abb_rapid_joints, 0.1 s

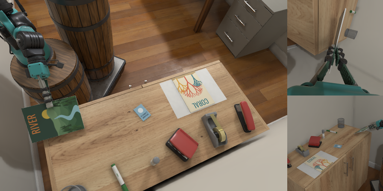R joints -67 -17 143 -36 39 133, 458 290 97, 65 56 -51, 39 33 86, 2. Camera 604 706 782, -44 -10 -89, -37 92 9
MoveAbsJ [-66.6,-17.0,143.5,-36.3,39.5,133.5], vmax, fine, tool0;
g_MoveTo 2.0;

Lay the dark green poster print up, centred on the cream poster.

MoveAbsJ [-71.0,-16.5,142.5,-39.9,41.9,138.2], vmax, fine, tool0;
g_MoveTo 0.0;
